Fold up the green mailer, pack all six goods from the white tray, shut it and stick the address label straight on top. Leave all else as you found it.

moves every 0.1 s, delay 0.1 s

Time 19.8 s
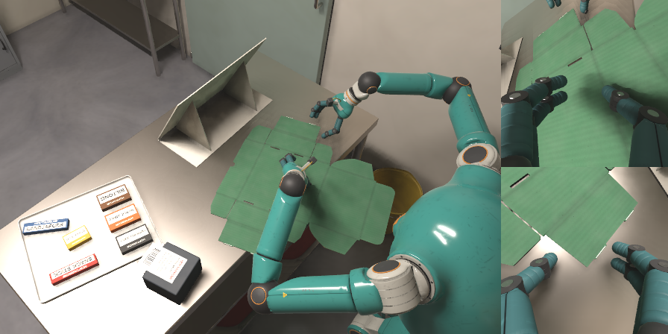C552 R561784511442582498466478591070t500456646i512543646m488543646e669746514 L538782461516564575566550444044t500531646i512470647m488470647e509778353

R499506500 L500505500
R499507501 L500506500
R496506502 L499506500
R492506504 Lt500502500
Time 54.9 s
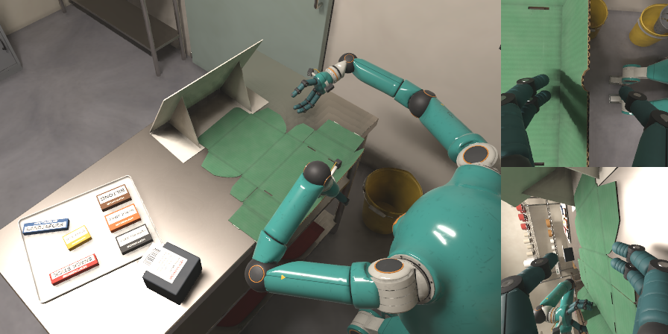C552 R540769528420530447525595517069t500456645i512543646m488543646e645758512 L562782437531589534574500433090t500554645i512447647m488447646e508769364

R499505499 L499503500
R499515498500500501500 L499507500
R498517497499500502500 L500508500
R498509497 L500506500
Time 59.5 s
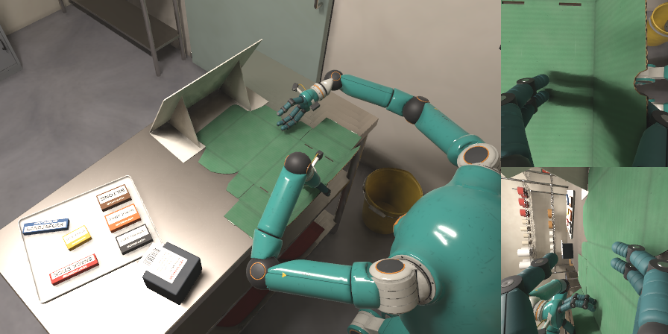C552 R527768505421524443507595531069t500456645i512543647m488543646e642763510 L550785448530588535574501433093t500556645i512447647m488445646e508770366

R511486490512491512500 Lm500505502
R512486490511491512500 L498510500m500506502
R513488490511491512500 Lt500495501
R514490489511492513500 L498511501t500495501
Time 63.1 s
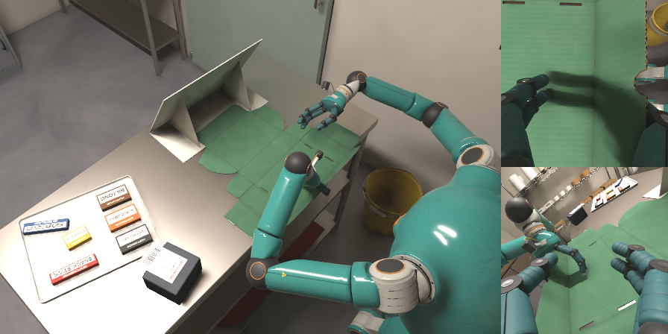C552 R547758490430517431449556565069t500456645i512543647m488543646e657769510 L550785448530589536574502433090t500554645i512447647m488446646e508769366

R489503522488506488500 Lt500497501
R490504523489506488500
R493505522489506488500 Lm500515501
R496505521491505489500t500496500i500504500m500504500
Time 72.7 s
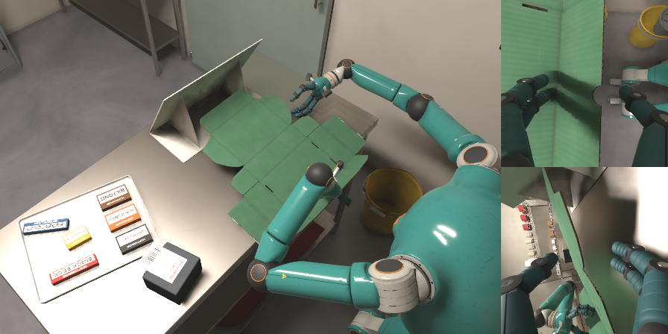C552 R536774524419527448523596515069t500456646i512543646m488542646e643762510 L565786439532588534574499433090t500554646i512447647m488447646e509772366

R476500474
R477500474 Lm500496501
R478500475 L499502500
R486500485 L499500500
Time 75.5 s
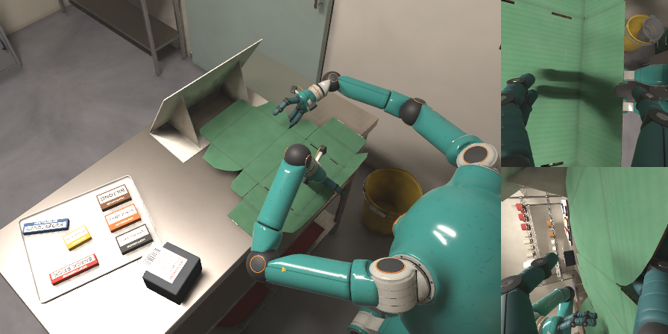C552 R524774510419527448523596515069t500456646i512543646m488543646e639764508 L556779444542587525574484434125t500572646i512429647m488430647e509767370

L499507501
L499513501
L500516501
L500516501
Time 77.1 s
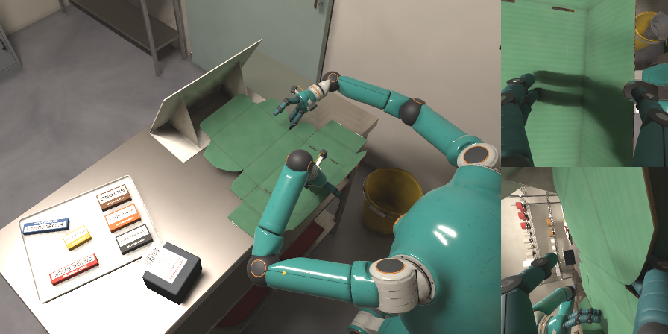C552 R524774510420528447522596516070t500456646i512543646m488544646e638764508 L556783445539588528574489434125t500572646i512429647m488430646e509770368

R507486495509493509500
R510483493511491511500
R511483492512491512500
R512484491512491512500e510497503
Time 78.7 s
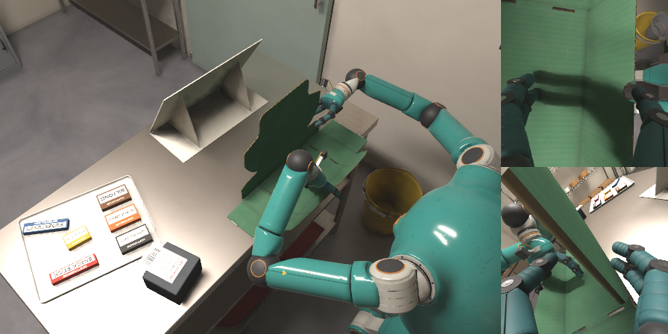C552 R550758489430518430444548568069t500456646i512543646m488542646e659772510 L556783445539588529574489434125t500572646i512429647m488430646e509770368

R518509486513496513500e522509497
R519510486513496512500m500496500
R517510487511497511500 Lm500497501
R510507492507498507500m500497500
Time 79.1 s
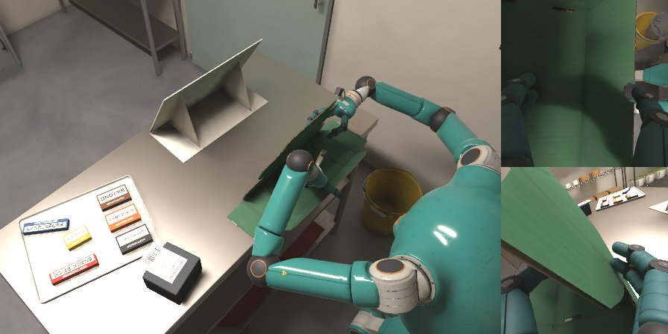C552 R558761482430517430434522572069t500456646i512543646m488542646e668776508 L556783445538588529574489434125t500572646i512429647m488430647e509770368

R503503498 Lm500497500
L499511501
hold
R498501502498500498500 Lt500499500i500501500m500500499
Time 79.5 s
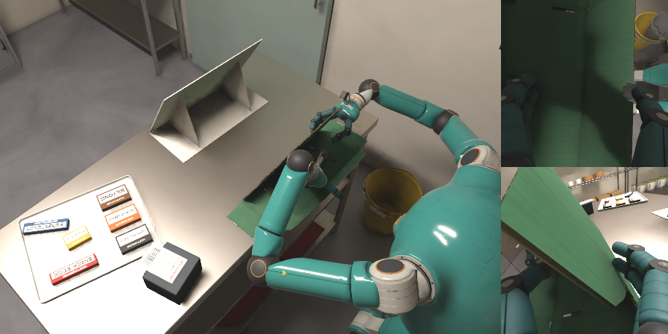C552 R559762482430517430433519572070t500456646i512543646m488544647e669777507 L556783445538588529574489434125t500572646i512429647m488429648e509770368

R492497507494501494500m500494500 L499512501496500496500t500496501i500502501m500501500
R485494512490503490500 L498512502t500490503i500507502m500505502
R482493515488504488500m500495500 L498512502496500497500t500482504i500514503m500513504
R482494515487503487500 L498512502497500497500t500481503i500515503m500514504
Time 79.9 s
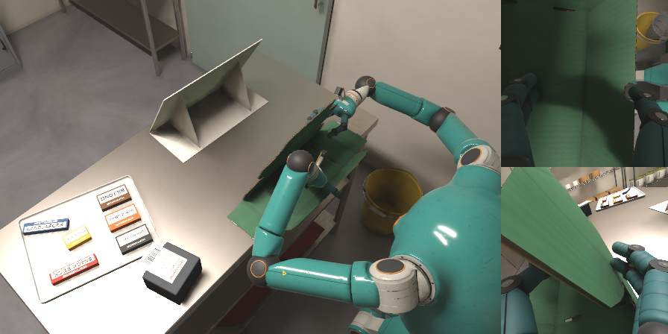C552 R555759486430517430438535570068t500456646i512543646m488541647e664774509 L556783445537588530574491434112t500563648i512436649m488432648e509770368

R482495516487503487500m500497500 Lt500476501i500519502m500521504
R482497517488504487500m500498500 L499513501496501496500t500475500i500518502m500524504
R484499519488504488500m500499500 L499513501496501497500t500483499i500514500m500524503
R487500521488504488500 L500513501t500491498i500508499m500522502
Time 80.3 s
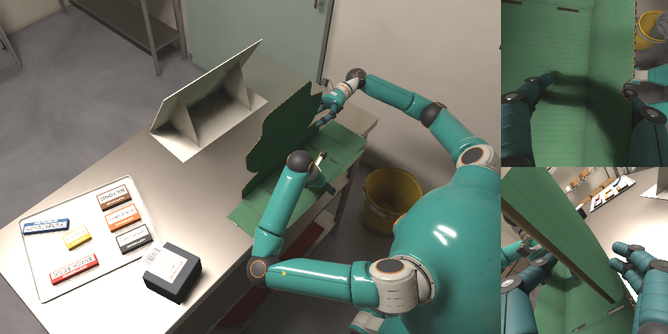C552 R547758493431518430450558564068t500456646i512543646m488540647e656770510 L555784446535588531575494434073t500537649i512456651m488437648e509770368

R489502523488505488500m500500499 L501513500496500496500t500500498i500502498m500519501
R491504523488506488500m500501500 L501513500497501496500t500504498i500497498m500516500
R493505523488507488500 L501513500497501497500t500505498i500497497m500516499
R496506521491506489500t500496500i500503500m500505500 Lt500495497i500507497m500522500
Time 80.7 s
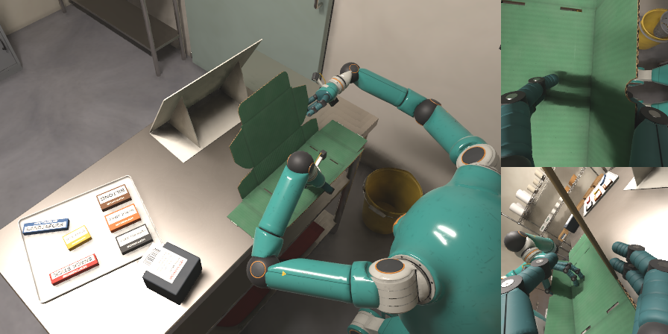C552 R543759502428518433467577555069t500456646i512543646m488541647e651767511 L554784446534588533575496434074t500540647i512458649m488440646e509770367

R503507519500502493500t500489500i500510500m500513500 L501512500496500497500t500499499i500502498m500519500
R510507516510497498500t500490500m500514499 L500512500497500497500t500505500i500497499m500515501
R514508514515493500500m500510500 Lt500520500i500481500m500502501
R516508513516492500500m500503500e501486503 L500512500498501498500t500508500i500493500m500513502
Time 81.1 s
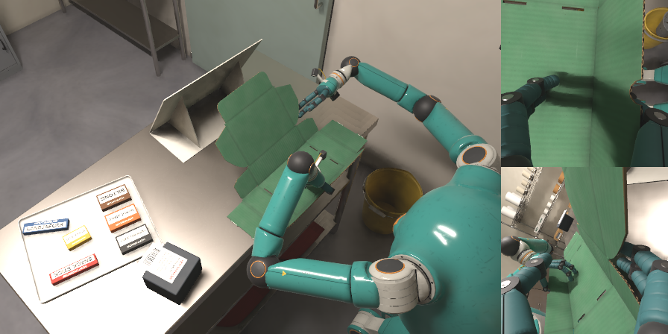C552 R547762509431528433470573561089t500447646i512552647m488554646e650763512 L554785447534588533575496434080t500546646i512456647m488441645e509770367

R517508513516492500500m500499500e503486503 Lt500513499i500489499m500506502
R517508512516492500500e503487503 L499512500498500498500t500506500i500497500m500509503
R517508512516492500500 L499512501498500498500i500497500m500509503
R516507512515492500500 L499512501t500501500m500510503
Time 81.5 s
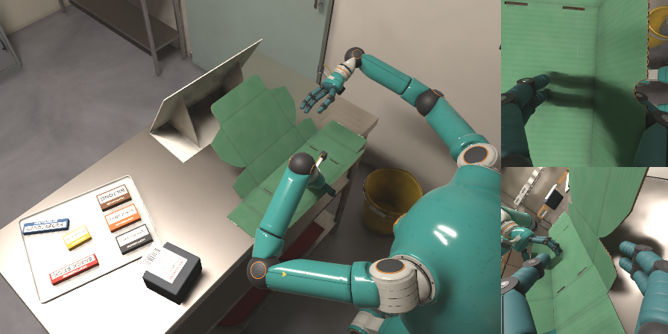C552 R555765514439544434462556573090t500446646i512552647m488553646e652757513 L554785447531588535575500434096t500559645i512447647m488443645e509770367

R516508512515492500500 L498512501498500498500m500510503
R515508511514493500500 L498512502t500497501
R509505507509496500500 Lt500496501m500507502
L499512501497501497500t500492501i500503500m500506501
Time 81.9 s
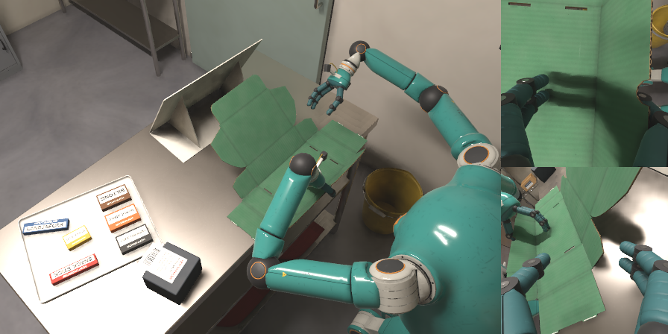C552 R561768519444556438454541579090t500446646i512552647m488553646e654754514 L553785447530588536575501434096t500559645i512447647m488445646e509770367

Lt500490501i500504500
hold
hold
hold
R498502502
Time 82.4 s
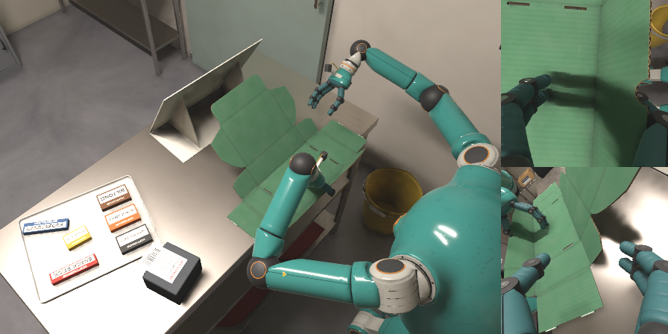C552 R561768519444556438454541579090t500446646i512552647m488553646e654754514 L553785447531588535575500434089t500554645i512450647m488445646e509770367

R497502502 Lt500497501m500506501
Lt500498501i500499500m500505501
Lt500499501i500498500m500504501
Lt500499501
Lt500499501i500498500m500503501
R497510494502499499500 Li500498500
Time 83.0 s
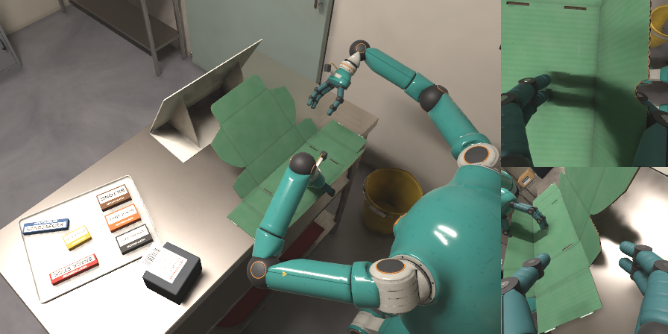C552 R561769519444556438454541579090t500446646i512552647m488553646e653754514 L553785447531588535575500434092t500556645i512449647m488444645e509770367

R494525482506498498500 Lt500498501
R491528470507498498500
R489517464
R495506465e512503500
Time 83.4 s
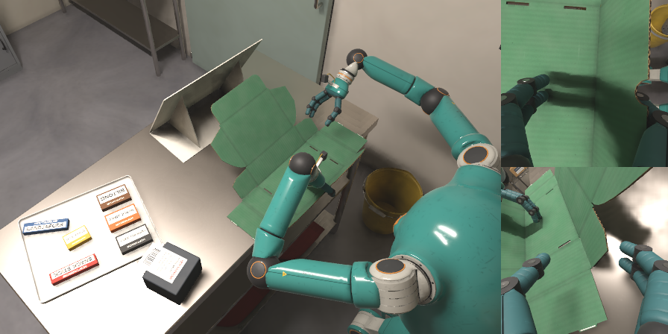C552 R559777509447561442453536581090t500446646i512552647m488553646e656759513 L553785447531588535575500434094t500557645i512448647m488444645e509770367

R508502470
R518500474 Lt500496501i500501500
R521501474 Lm500504502
R516500472
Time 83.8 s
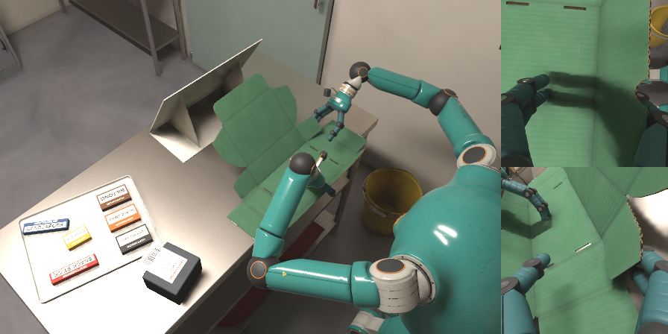C552 R563778496447562442454536581091t500446646i512555646m488553646e667758513 L553785447531588535575500434094t500557645i512448647m488444645e509770367

R507500470i500497501 Lt500496501
R496501470i500496501 Lt500495501i500501500m500505502
R486501471
R477501476i500496500 Lt500495501
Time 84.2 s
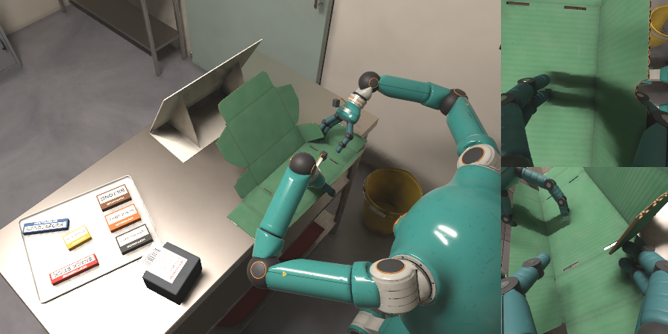C552 R565778483447562442454536581091t500446646i512555647m488553646e668759513 L553785447531588535575500434093t500556645i512449647m488444646e509770367

R470501484i500496500 Li500501500
R483502499502498502500i500497500 Lm500505501
R511504518506495506500
R532506532509494509500e539494500 Lt500497501
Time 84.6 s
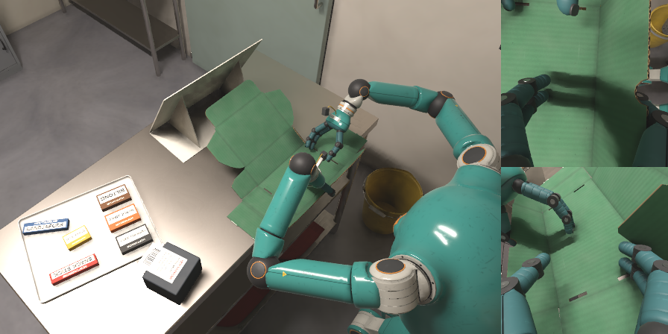C552 R558778478447562442451533580089t500446646i512550647m488553646e664760513 L553785447531588535575500434092t500556645i512449647m488444646e509770367

R539506536510494510500i500502500 Li500499500m500504501
R538505536509497509500i500503500 Lt500498500
R536504536509500508500 Li500498500m500503501
R536504536509502507500 Lt500498501
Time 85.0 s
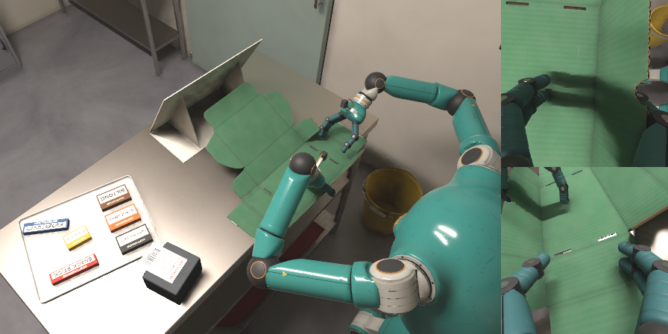C552 R574780493441562448443514581089t500446646i512552647m488553646e684756511 L553785447531588535575500434092t500556645i512449647m488444645e509770367

R537505536509503506500 Lt500498501
R533505524507505505500
R526504502503506503500e536474485
R522504487501506500500e531470485
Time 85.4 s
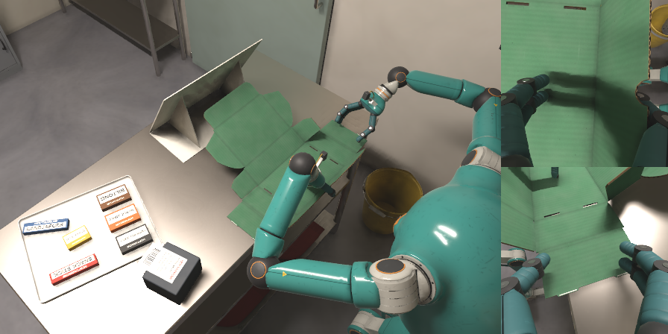C552 R589781505433561459447499585090t500446646i512553647m488553646e701747505 L553785447531588535575500434094t500557645i512448647m488444645e509770367

R520504482500506499500e528481485 Lm500504502
R518504482499506499500e526499485
R511504482499505500500e519510488 Lt500496501
R492503479e501501500 Lt500495501i500501500
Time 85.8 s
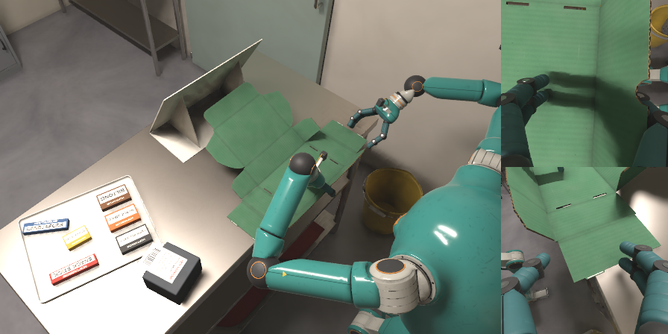C552 R598783497429562465455499589090t500446646i512553647m488553646e712744499 L553785447531588535575500434094t500557645i512448647m488444645e509770367

R476501474e484485510 Lt500494501i500502500m500506502
R471501481e477490514 Lt500494501e503506499
R473501497e477514514 Li500502500e503506497
R473502510e474527514 Lt500496501i500501500m500505501
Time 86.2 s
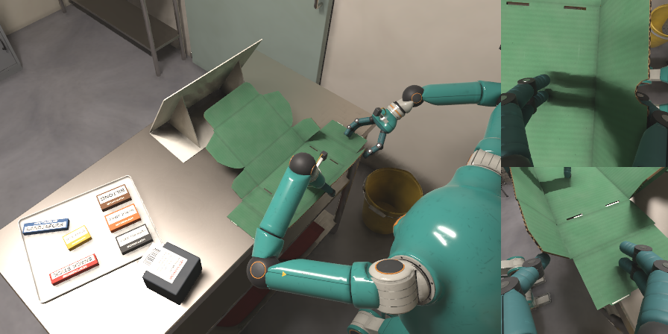C552 R589783488429561466456499590090t500446646i512553647m488553646e703743504 L553785447531588535575500434091t500555645i512449647m488444646e509770367

R472503515e472527513 Lt500497501
R470502515e472525511 Lt500498501i500499500m500504501
R469501511 Lt500498501
R469501506t500502500 Lt500498501i500498500m500503502
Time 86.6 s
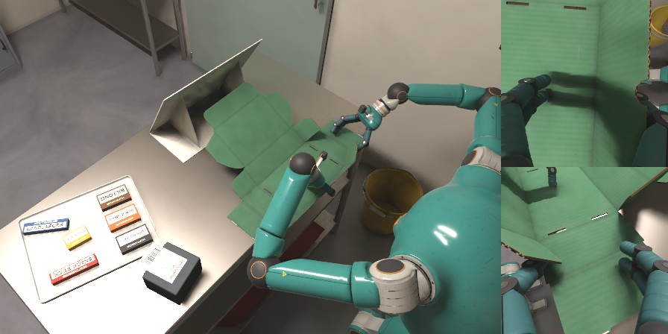C552 R577783494429561465456500590091t500445645i512553647m488553646e691755509 L553785447531588535575500434092t500556645i512449647m488444645e509770367

R469501498 Lt500498501
R470501491
R474501484 Lm500503501
R485500485501501501500t500494500i500506500m500505500 Lm500504501
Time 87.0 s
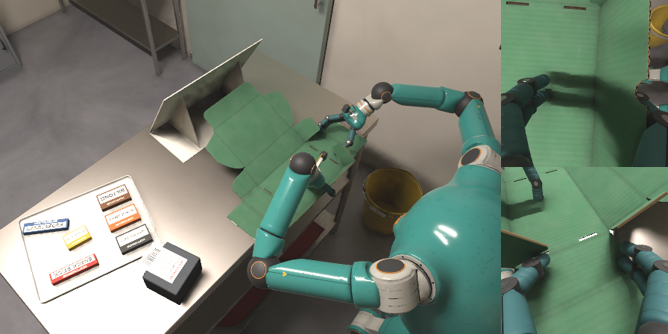C552 R564783491429561465456500590089t500446645i512553647m488553646e678760511 L553785447531588535575500434094t500557645i512448647m488444646e509770367

R510497504502501504500t500485500i500515500m500514500 Lt500495500i500501500m500505501
R531495521503500507500t500484500m500514500 Lt500495501
R539494523505501508500t500485499i500510500
R538494518506501508500t500487497e550472485
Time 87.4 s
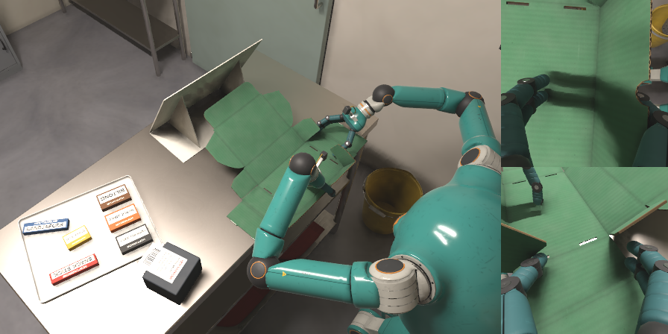C552 R570781494424557468457493590114t500434646i512566647m488566647e692755508 L553785447531588535575501434093t500556645i512448647m488444645e509770367

R532496513507502508500t500496499e542469484 Lm500505502
R526498509508502507500t500501500e534480484
R523498506508502506500e530499483
R523498505507502507500t500503501e531516480
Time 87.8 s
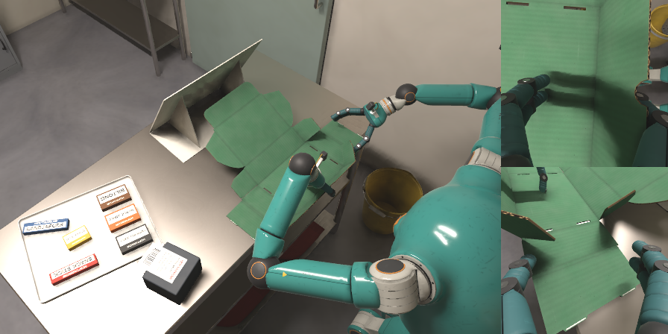C552 R584779499417551477461478590122t500429645i512568647m488568646e708747501 L553785447531588535575500433093t500556645i512449647m488443645e509771367

R530497507509503509500e537539470
R541497509512504511500e543555456 Li500501500
R536497510511504508500e532542461
R516500506505502503500e514518481
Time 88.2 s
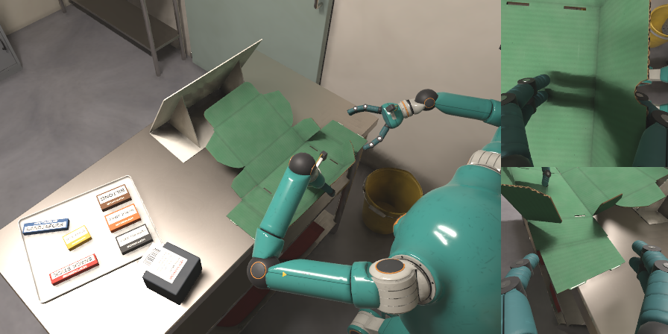C552 R599777502410541489471459587120t500431646i512568647m488568646e723765486 L553785447531588535575500433092t500556645i512449647m488444645e509771367

R501500502
hold
hold
R497503499501500501500t500499500i500501500m500502500
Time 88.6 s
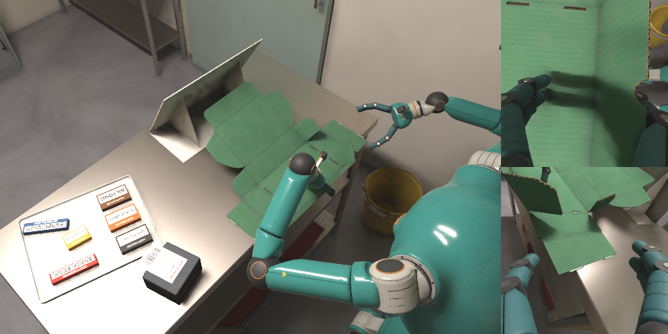C552 R601777503409540491472457586120t500431646i512568647m488568646e724766485 L553785447531588535575500433092t500555645i512449647m488444646e509770367

R488510491507500504500t500494500i500506500m500506500 Li500499500
R479516483513500506500m500506500 Lt500497500
R472516483515500507500
R469512488512500507500
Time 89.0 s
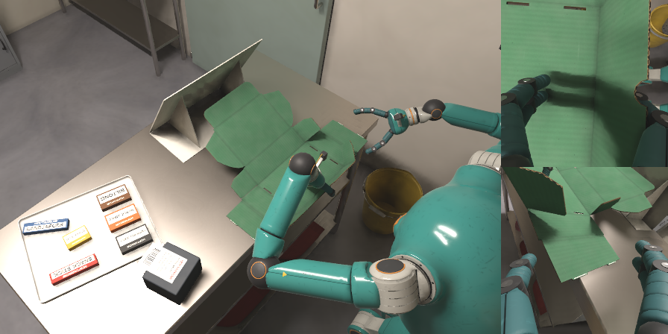C552 R595781498407535496475444579126t500425646i512574647m488574646e721767487 L553785447531588535575500433092t500555645i512449647m488444646e509770367

R471499499506502504500 Lt500498501
R476485509501503501500 Lt500499501m500504501
R482475510497502500500 Li500499500
R485472506494501500500i500497499m500497500
